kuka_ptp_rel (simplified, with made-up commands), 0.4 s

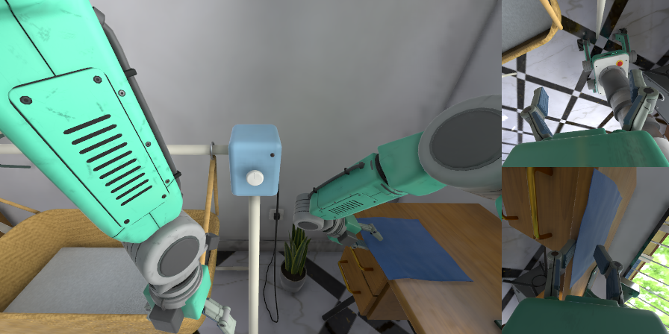R joints 106 -10 25 78 -81 -85 64, 558 -249 768, 14 -86 -50, 8 -49 87, 32. L joints 156 -14 28 142 -2 -10 33, 269 141 833, 0 0 -100, 0 -100 0, 116. Torso joints 217. Base. Head 10 32. Camera 131 15 1243, 84 14 -53, 17 -99 0

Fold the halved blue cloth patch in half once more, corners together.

R: GRIP(0.1)
